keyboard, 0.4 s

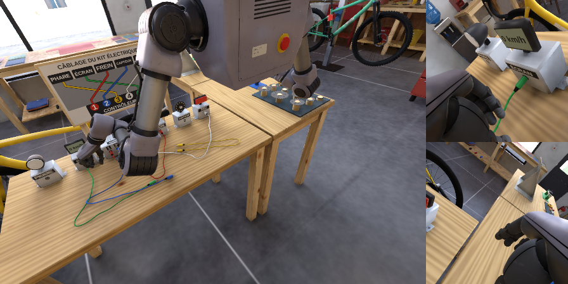R 124 458 1135, -2 100 -2, -58 0 82, 96, tips 15 -12 123, 26 106 124, 5 106 125, -16 106 122, -40 102 103. L -569 592 622, 0 100 0, 97 0 25, 22, tips 15 -28 124, 22 -65 125, 5 -65 125, -11 -40 66, -27 -38 59. Base. Camera 672, -5 63 77, 100 7 0

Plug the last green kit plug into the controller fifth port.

L> d67 r7 s19 e21
